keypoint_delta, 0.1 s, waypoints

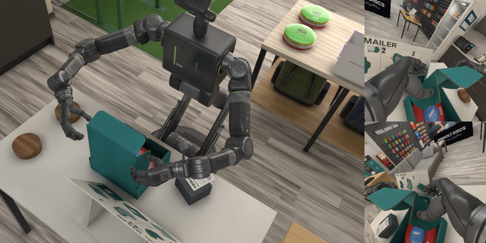R -259 1100 814, 82 44 -36, -41 2 -91, 58, tips 13 10 124, 21 83 126, 4 83 125, -13 83 122, -27 85 109. L -39 1099 671, -66 44 61, 67 -2 74, 57, tips 14 -10 125, 21 -83 126, 4 -83 125, -12 -83 122, -28 -85 109. Base. Camera 1378, 8 78 62, 99 -10 0

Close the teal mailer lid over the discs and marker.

R515500486499500514513500518t501501500i500500500m500499500r500500500l500500500 L482500508513500505511500519t501498500i500500500m500501500r500500500l500500500 B500500500
